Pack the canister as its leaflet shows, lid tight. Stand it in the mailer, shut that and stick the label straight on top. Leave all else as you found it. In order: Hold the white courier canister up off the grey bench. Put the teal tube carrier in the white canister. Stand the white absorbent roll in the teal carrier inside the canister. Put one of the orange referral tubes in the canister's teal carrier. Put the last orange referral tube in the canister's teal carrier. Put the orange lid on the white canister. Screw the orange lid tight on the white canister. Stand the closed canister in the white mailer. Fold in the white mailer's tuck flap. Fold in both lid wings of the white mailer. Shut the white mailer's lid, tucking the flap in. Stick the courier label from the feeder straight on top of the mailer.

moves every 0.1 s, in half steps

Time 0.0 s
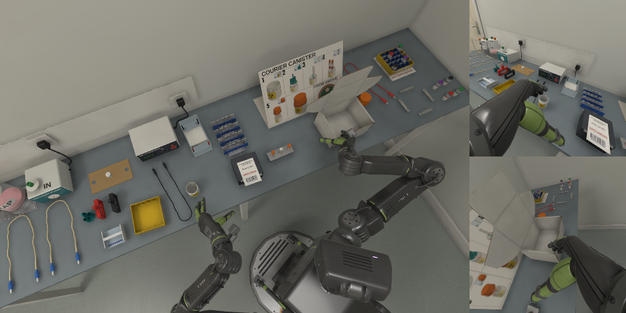C567 R591747373455562564589526537096t515488623i521606624m504606625r487607622l472604602e661729328 L474739300520568570592511463096t515512623i521394624m504394625r487393622l472396602e446751206

R498498499 L498500499
R498494499 L498496499
R498488499e500490500 L498488499e500490500
R498478499e500476500 L498478499e500478500
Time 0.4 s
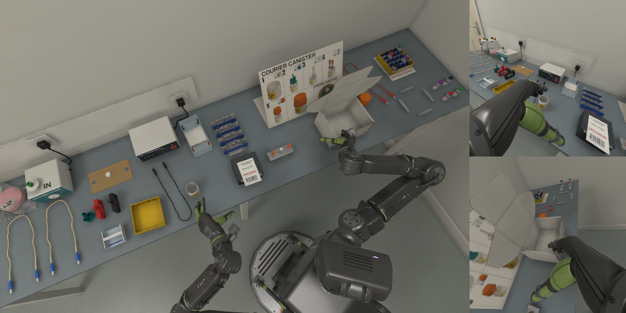C567 R591745373455562564589526537096t515488623i521606624m504606625r487607622l472604602e661729328 L474737300520568570592511463096t515512623i521394624m504394625r487393622l472396602e446750206

R498468499e501466498 L498468499e501468498
R498458499e500462500 L499460497e500462500
R499450497e498460503 L499452497e499456502
R498446499e498458503 L498446499e501450503
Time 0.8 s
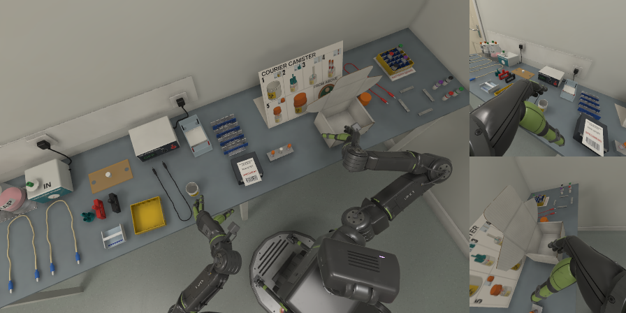C567 R591736373455562564589526537096t515488623i521606624m504606625r487607622l472604602e661721328 L474728300520568570592511463096t515512623i521394624m504394625r487393622l472396602e446742206

R498452499e499458502 L498452499e500456500
R498454499e499458502 L498456499e500458500
R498454499e500456500 L498456499e500458500
R499456497e500456500 L498456499e500458500
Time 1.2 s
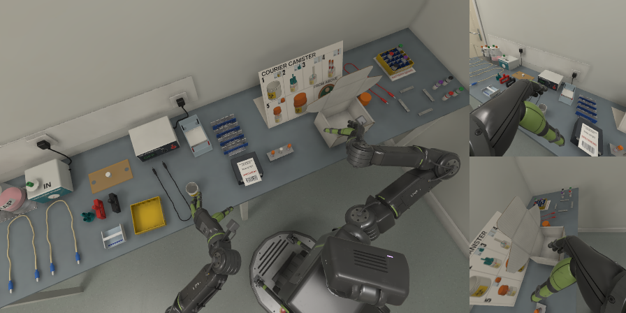C567 R591726373455562564589526537096t515488623i521606624m504606625r487607622l472604602e660711329 L474718300520568570592511463096t515512623i521394624m504394625r487393622l472396602e446732207

R499456497e501456498 L499458497e501458498
R498456499e500456500 L499456497e501456498
R498452499e499456502 L498452499e500454500
R499452497e500454500 L498452499e500454500
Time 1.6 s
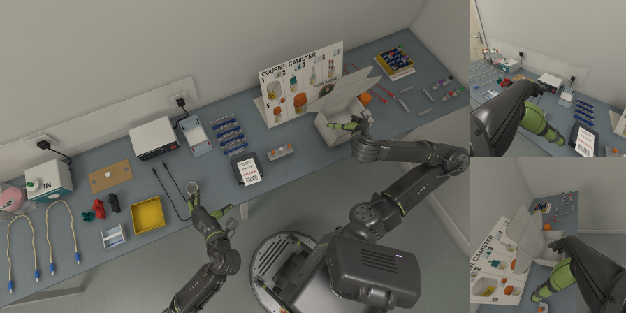C567 R591716373455562564589526537096t515488623i521606624m504606625r487607622l472604602e660702329 L474708300520568570592511463096t515512623i521394624m504394625r487393622l472396602e446722207

R499454497e501454498 L499456497e500456500
R499454497e500454500 L499456497e500456500
R499452497e500454500 L499454497e500456500
R497454498e500454500 L499454497e500456500
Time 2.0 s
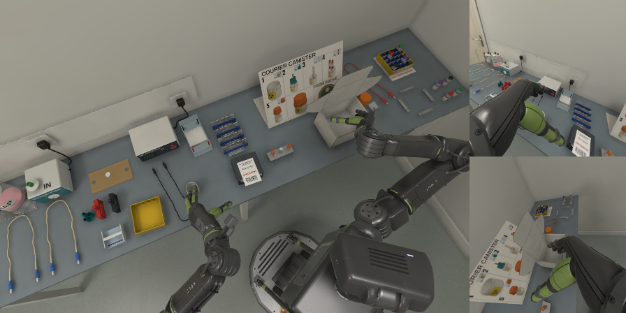C567 R591706373455562564589526537096t515488623i521606624m504606625r487607622l472604602e661691328 L474698300520568570592511463096t515512623i521394624m504394625r487393622l472396602e446712207

R498456499e500458500 L499458497e500458500
R499458497e500460500 L499458497e500460500
R499458497e500460500 L499458497e501460498
R499460497e501460498 L499462497e499462497
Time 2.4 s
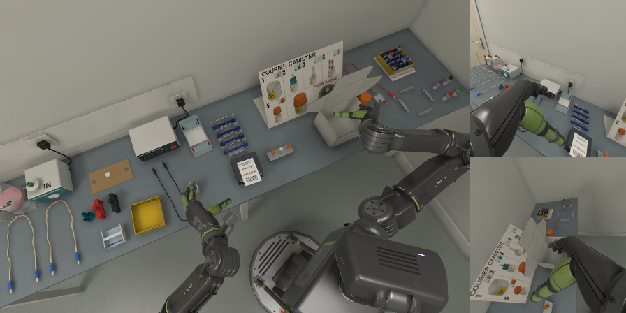C567 R591697373455562564589526537096t515488623i521606624m504606625r487607622l472604602e660682329 L474689300520568570592511463096t515512623i521394624m504394625r487393622l472396602e446703207

R499468497e502462497 L499468497e499468497
R500478496e503468495 L499478497e500476496
R500486496e502480497 L499488497
R499494497e500496500
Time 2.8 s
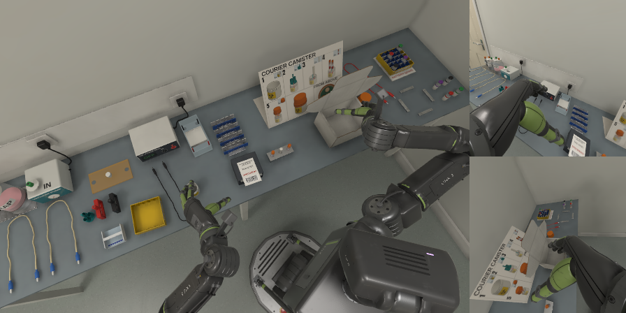C567 R591693373455563564589526537096t515488623i521606624m504606625r487607622l472604602e661675328 L474685300520568570592511463096t515512623i521394624m504394625r487393622l472396602e446697206

hold
hold
hold
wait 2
Li501500500r500513502l500503502
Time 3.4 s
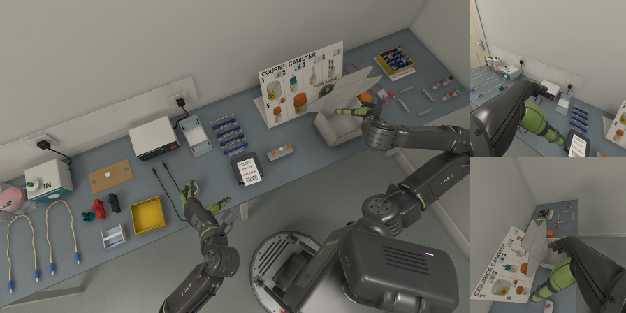C567 R591694373455562564589526537096t515488623i521606624m504606625r487607622l472604602e661676328 L474686300520568570592511463096t515512623i521394624m504394625r487393622l472396602e446698206

Li502500500m501500500r501546492l502524507
Li502500500m502500500r502560468l506556494
Lr502547450l507560465
Lr502519457l504536454
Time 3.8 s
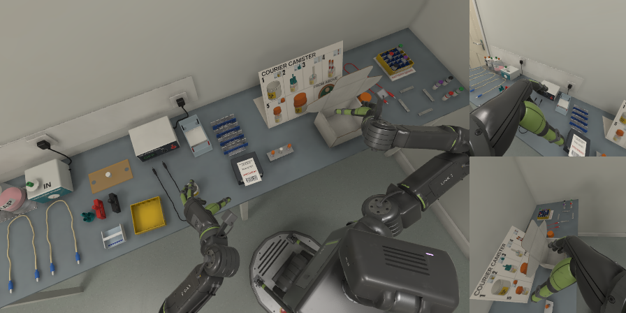C567 R591694373455562564589526537096t515488623i521606624m504606625r487607622l472604602e661676328 L474686300520568570592511463096t515512623i523395624m506394625r489456590l477453595e446698206

Lr501504477l501507468
Ll500499487
Ll500499496
Rm500497500 Lr500500498l501500498
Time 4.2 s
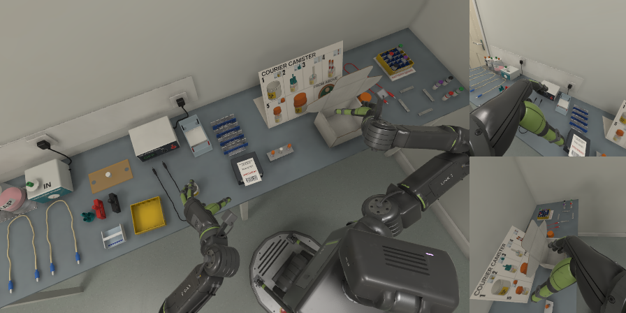C567 R591694373455562564589526537096t515488623i521606624m504606625r487607622l472604602e661676328 L474685300520568570592511463096t515512623i523394624m506394625r490460567l478461562e446698206

Ri498500500m500480498r500487501l500497502 Ll501500498
Ri496500500m501453483r500460494l502476507
Ri495500500m502445459r502440468l506444494 Ll500500499
Rm502463455r503451451l507440465
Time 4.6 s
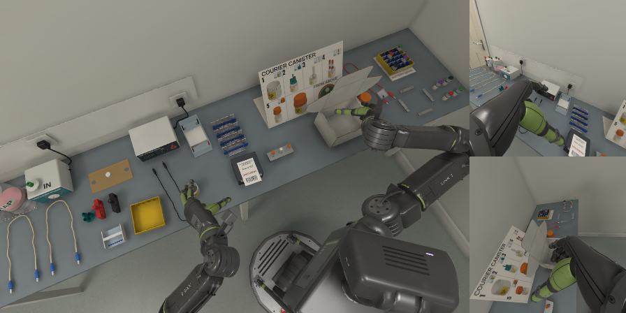C567 R591694373455562564589526537078t515488623i517606624m505557606r487562612l474574609e661676328 L474685300520568570592511463096t515512623i523394624m506394625r490460566l479461560e446698206

Ri498500500m501486469r503478455l504464454
Rl501493468
Rl500501487
Rm500500499r500500498l501501496
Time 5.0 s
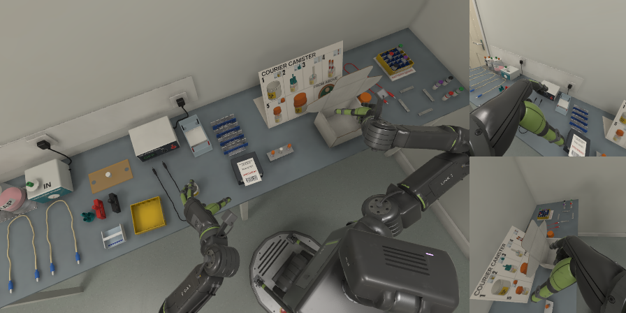C567 R591694373455562564589526537072t515488623i515605624m506543575r490540568l478539563e661676328 L474685300520568570592511463096t515512623i523394624m506394625r490460566l479461560e446698206

Rr500500498l501500497
R497502493498500503500
R492510490493500508500l500500499e501498498
R485518486487498511500e501496498
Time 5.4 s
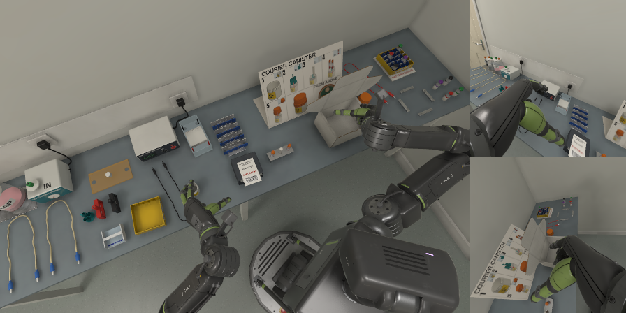C567 R590695372453563562588529537072t515488623i515606624m506544575r490540566l479539560e661676328 L474685300520568570592511463096t515512623i523394624m506394625r490460566l479461560e446698206

R478524482484498514500e501496498
R472532476479500520500e498496499
R470538468472502523500e501496498
R467540461467504527500e503494495
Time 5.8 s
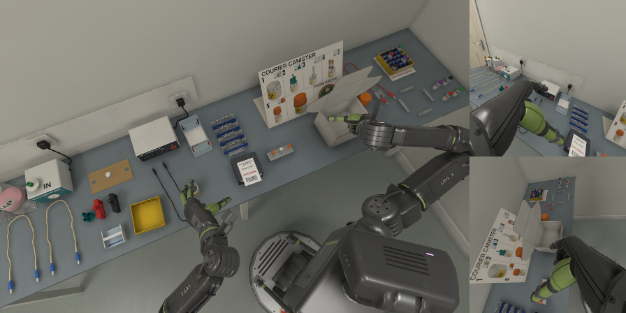C567 R584702367444565552583547531072t515488623i515606624m506544575r490540566l479539560e661675328 L474685300520568570592511463096t515512623i523394624m506394625r490460566l479461560e446697206

R462542451461508533500e501494494
R460540443455512536500e501496494
R457536436449518537500e500492496
R454532430442524537500e500490496
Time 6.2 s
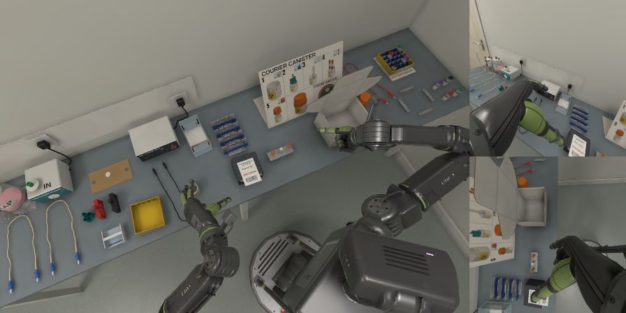C567 R574712355432563537569573503072t515488623i515606624m506544575r490540566l479539560e661673327 L474685300520568570592511463096t515512623i523394624m506394625r490460566l479461560e446697206

R452524424437532539500e501490494
R450512420431540537500e503490495
R450500420424546536500e501490494
R449488427421552534500e502490492
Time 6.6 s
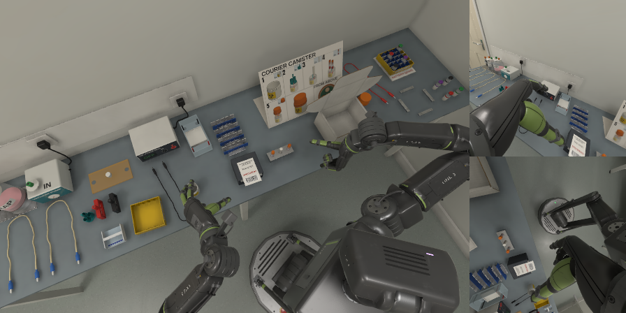C567 R563716338424559526539575447072t515488623i515606624m506544575r490540566l479539560e661671326 L474685300520568570592511463096t515512623i523394624m506394625r490460566l479461560e446697206

R446476435416558531500e501490494
R446466446411564528500e499492495
R447456463407568523500e499490495
R450452482404570516500e500490496
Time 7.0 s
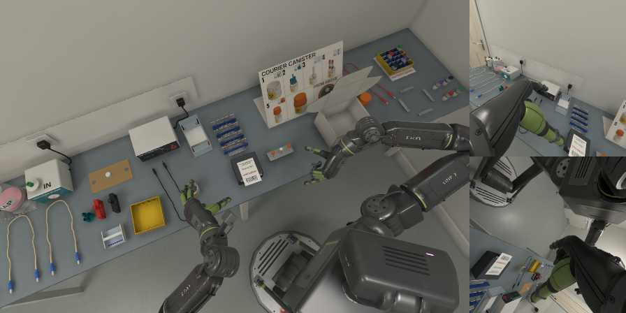C567 R552709327424560524490526404072t515488623i515606624m506544575r490540566l479539560e661668324 L474685300520568570592511463096t515512623i523394624m506394625r490460566l479461560e446697206

R453450500403572514500e499490495
R457452516402574511500e499492495
R463458534402572508500e498490496
R471468548401572505500
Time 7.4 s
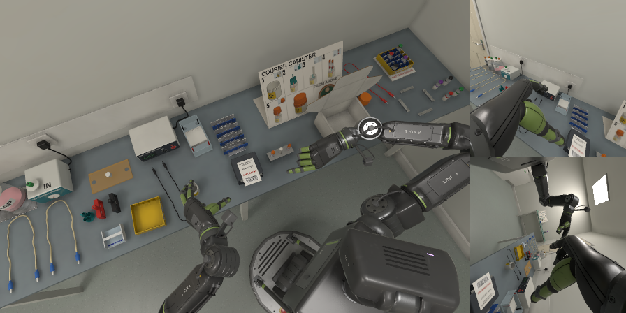C567 R542700329431571515441457432072t515488623i515606624m506544575r490540566l479539560e660666323 L474685300520568570592511463096t515512623i523394624m506394625r490460566l479461560e446697206

R481478559403572502500
R488488565407568502500
R496500568413566501500
R504512566418564500500
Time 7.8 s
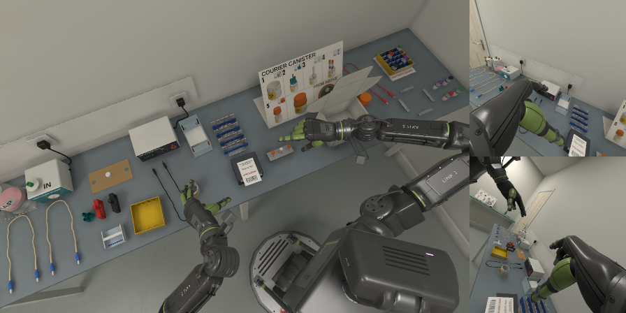C567 R539698343434575496425435511072t515488623i515606624m506544575r490540566l479539560e660664323 L474685300520568570592511463096t515512623i523394624m506394625r490460566l479461560e446698206

R514520562423562500500
R520526556428558499500
R522530548436552498500
R524532541443548498500
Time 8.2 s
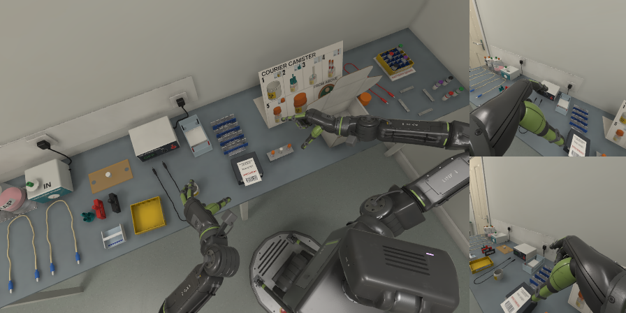C567 R543703356431570485444460572072t515488623i515606624m506544575r490540566l479539560e659661322 L474685300520568570592511463096t515512623i523394624m506394625r490460566l479461560e446697206

R524530533450544498500e498496499
R524530526457538497500
R522526518464530497500
R521520512473524498500
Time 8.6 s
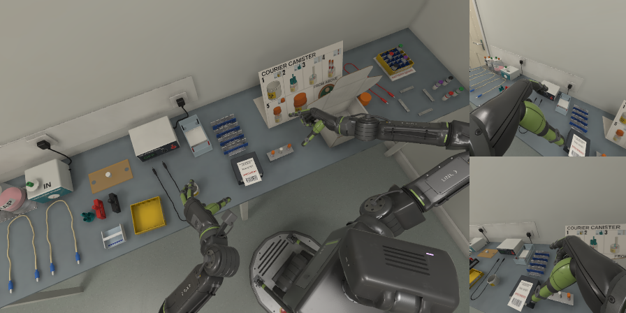C567 R548710363427566482468490594072t515488623i515606624m506544575r490540566l479539560e658660322 L474685300520568570592511463096t515512623i523394624m506394625r490460566l479461560e446697206

R515514507482518499500
R508508502488512500500
hold
hold
